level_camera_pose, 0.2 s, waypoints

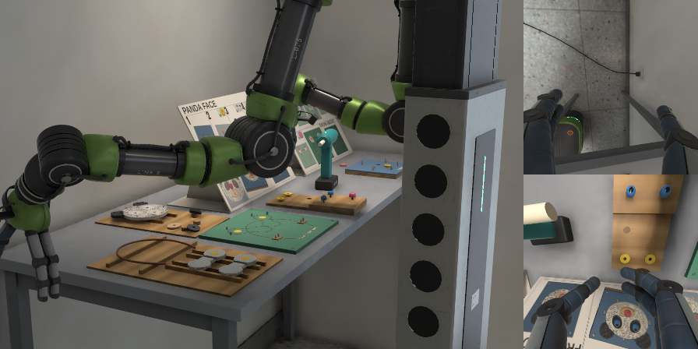R 72 387 1872, 2 100 7, -29 8 -95, 28, tips 0 -24 146, 12 22 146, -12 22 147. L -405 428 1102, -17 99 -3, -81 -12 57, 126, tips 0 75 145, 12 -74 147, -12 -74 147. Base. Camera 495, 0 23 97, 100 0 0
R518597718502600507471508405028t500500500i500500500m500500500 L399607525483599497419488557126t500500500i500500500m500500500 B500500500

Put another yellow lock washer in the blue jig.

R518605712502600507467507406028i500501500m500501500 L399607526483599497419488557126
